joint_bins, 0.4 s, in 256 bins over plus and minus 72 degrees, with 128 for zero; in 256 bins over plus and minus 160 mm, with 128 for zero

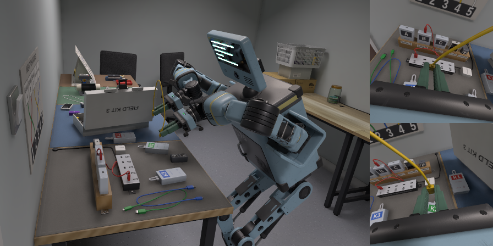R joints 151 45 -102 137 -131 84 96, 525 -163 188, 87 0 -50, 1 -100 0, 15. L joints 152 28 -104 124 -129 84 103, 557 78 190, 87 0 -50, 0 -100 1, 11. Torso joints 321. Base. Camera 874 1070 630, -35 -87 -35, -94 34 9

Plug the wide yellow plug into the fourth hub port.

124 125 126 124 124 126 128 0 124 125 128 115 130 121 120 1 128 128 128 128
